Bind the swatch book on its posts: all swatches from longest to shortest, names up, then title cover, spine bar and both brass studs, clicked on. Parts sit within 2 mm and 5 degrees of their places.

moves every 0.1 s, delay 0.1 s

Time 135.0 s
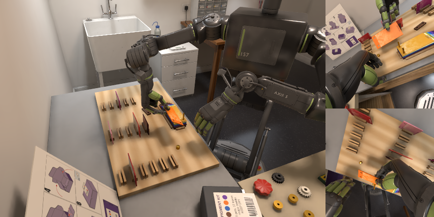C536 R504621413586551501449585486000t515540624i523553625m505554625r490543556l478542551e483590493 L541632399494599513591500541035t515478625i521429625m504428626r488427622l473425609e638597376

R504509533510501477500
R505514530509500479500e501506515
R504516525507500484500
R503513518505500489500
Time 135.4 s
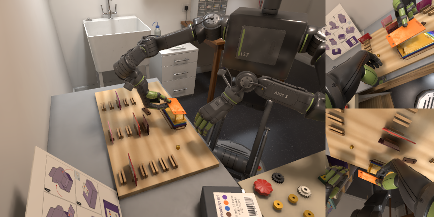C536 R506625426598521505479598500000t515540624i523553625m505554625r490543556l478542551e483593500 L541632399494599513591500541035t515478625i521429625m504428626r488427622l473425609e638597376

R503508510503500494500
hold
hold
hold
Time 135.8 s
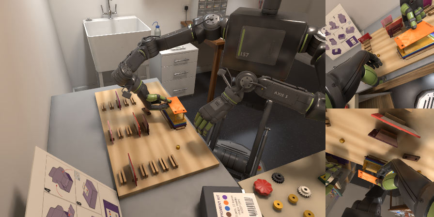C536 R507628430599513506487599503000t515540624i523553625m505554625r490543556l478542551e484594501 L541632399494599513591500541035t515478625i521429625m504428626r488427622l473425609e638597376

R502501500503499499500
R502504500505499499500
R502506499504499500500
R501507500
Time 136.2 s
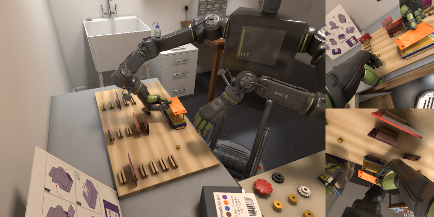C536 R507629430599512507488599508000t515540624i523553625m505554625r490543556l478542551e484595498 L541632399494599513591500541035t515478625i521429625m504428626r488427622l473425609e638597376

R501506501503500502500
R502504501506501503500
R502502500507501504500
R502500500507501504500
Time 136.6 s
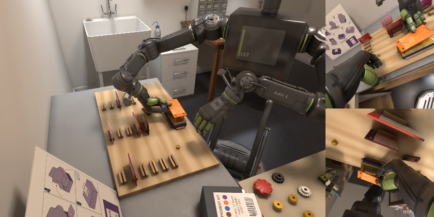C536 R507632430599514508485598514000t515540624i523553625m505554625r490543556l478542551e484595497 L541632399494599513591500541035t515478625i521429625m504428626r488427622l473425609e638597376

R501499500505501503500
hold
hold
hold
